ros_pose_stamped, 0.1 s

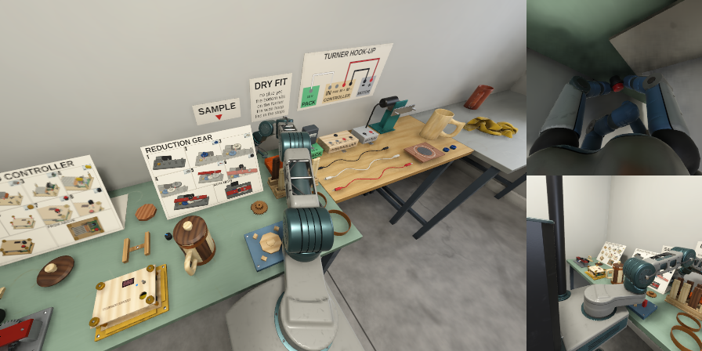R 785 -7 39, 32 60 -73, -33 79 51, 33, tips 0 -20 157, 34 0 161, 0 32 158, 24 0 98. Base. Camera 15 134 698, 65 -26 -71, -37 -93 0
pose: {position: {x: 0.7854, y: -0.0068, z: 0.0392}, orientation: {x: -0.113, y: 0.924, z: 0.300, w: 0.208}}
gripper: {position: 0.0334}
thumb: {thumb_x: 0.0000, thumb_y: -0.0199, thumb_z: 0.1566}
index: {index_x: 0.0339, index_y: 0.0000, index_z: 0.1606}
middle: {middle_x: 0.0000, middle_y: 0.0325, middle_z: 0.1576}
ring: {ring_x: 0.0235, ring_y: 0.0000, ring_z: 0.0985}
base: {forward: 0.0000, left: 0.0000, turn_left: 0.000}

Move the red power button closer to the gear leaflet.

pose: {position: {x: 0.7836, y: -0.0115, z: 0.0421}, orientation: {x: -0.113, y: 0.924, z: 0.300, w: 0.208}}
gripper: {position: 0.0313}
thumb: {thumb_x: 0.0000, thumb_y: -0.0179, thumb_z: 0.1557}
index: {index_x: 0.0269, index_y: 0.0000, index_z: 0.1587}
middle: {middle_x: 0.0000, middle_y: 0.0323, middle_z: 0.1578}
ring: {ring_x: 0.0236, ring_y: 0.0000, ring_z: 0.0981}
base: {forward: 0.0002, left: 0.0000, turn_left: 0.000}
